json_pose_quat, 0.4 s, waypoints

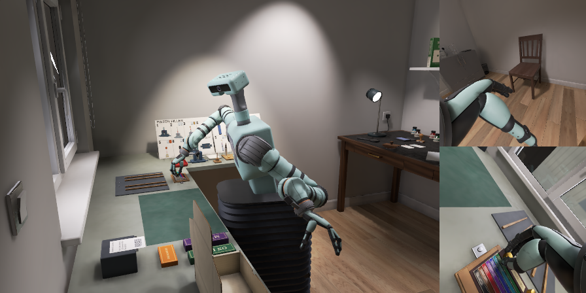R 408 -367 42, 6 2 -100, 87 48 6, 8, tips 13 28 104, 20 47 104, 5 51 105. L -48 628 116, 23 52 -82, 91 -42 -2, 81, tips 13 10 103, 18 -89 104, 3 -90 105. Base. Camera 316 1463 649, -9 -97 -24, -100 9 -2
{"right": {"position": [0.408, -0.367, 0.042], "rotation": [0.021, 0.508, 0.861, 0.022], "gripper": 0.008, "thumb": [0.013, 0.028, 0.104], "index": [0.020, 0.047, 0.104], "middle": [0.005, 0.051, 0.105]}, "left": {"position": [-0.048, 0.628, 0.116], "rotation": [0.169, -0.807, -0.510, -0.246], "gripper": 0.081, "thumb": [0.013, 0.010, 0.103], "index": [0.018, -0.089, 0.104], "middle": [0.003, -0.090, 0.105]}, "base": [0.000, 0.000, 0.000]}

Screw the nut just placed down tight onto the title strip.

{"right": {"position": [0.409, -0.368, 0.043], "rotation": [0.022, 0.677, 0.735, 0.026], "gripper": 0.000, "thumb": [0.015, 0.046, 0.097], "index": [0.018, 0.040, 0.102], "middle": [0.005, 0.039, 0.100]}, "left": {"middle": [0.003, -0.089, 0.105]}}
